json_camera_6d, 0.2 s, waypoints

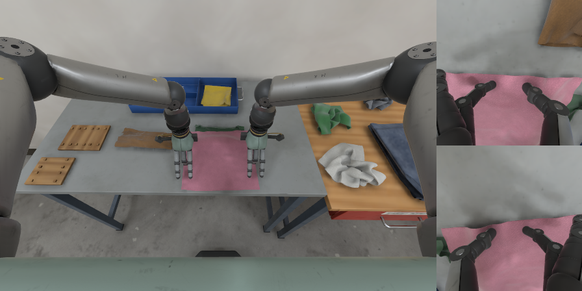R 138 33 761, 0 57 82, 1 82 -57, 46, tips 0 -32 145, 23 102 129, 0 31 147, -23 102 129. L -128 37 760, 0 57 82, -1 -82 57, 46, tips 0 32 145, 23 -102 129, 0 -31 147, -23 -102 130. Base. Head 0 54. Camera 667, 0 -58 -81
{"right": {"position": [0.138, 0.033, 0.761], "rotation": [1.000, -0.011, 0.004, 0.011, 0.821, -0.571], "gripper": 0.046, "thumb": [0.000, -0.032, 0.145], "index": [0.023, 0.102, 0.129], "middle": [0.000, 0.031, 0.147], "ring": [-0.023, 0.102, 0.129]}, "left": {"position": [-0.128, 0.037, 0.760], "rotation": [-1.000, 0.008, -0.006, -0.010, -0.824, 0.567], "gripper": 0.046, "thumb": [0.000, 0.032, 0.145], "index": [0.023, -0.102, 0.129], "middle": [0.000, -0.031, 0.147], "ring": [-0.023, -0.102, 0.130]}, "base": [0.000, 0.000, 0.000], "head": [-0.001, 0.949]}

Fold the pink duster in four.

{"right": {"position": [0.138, 0.039, 0.771], "rotation": [1.000, -0.016, 0.007, 0.017, 0.823, -0.568], "gripper": 0.046, "thumb": [0.000, -0.033, 0.145], "index": [0.023, 0.102, 0.129], "middle": [0.000, 0.031, 0.147], "ring": [-0.023, 0.103, 0.129]}, "left": {"position": [-0.129, 0.042, 0.770], "rotation": [-1.000, 0.010, -0.004, -0.011, -0.819, 0.573], "gripper": 0.046, "thumb": [0.000, 0.033, 0.145], "index": [0.023, -0.102, 0.129], "middle": [0.000, -0.031, 0.147], "ring": [-0.023, -0.103, 0.129]}, "base": [0.000, 0.000, 0.000], "head": [-0.003, 0.949]}
